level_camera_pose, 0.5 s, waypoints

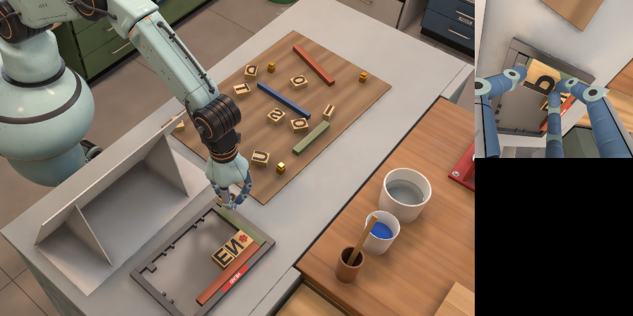R -1 1027 679, 13 98 -12, 72 -18 -66, 30, tips 0 -47 146, 8 7 147, -10 6 147. Base. Camera 1116, 1 79 62, 100 -1 0
R500757420513598488572482434030t500500500i500500500m500500500 B500500500

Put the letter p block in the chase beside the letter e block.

R492759387515598485572478434015t500511498i500493498m501493498
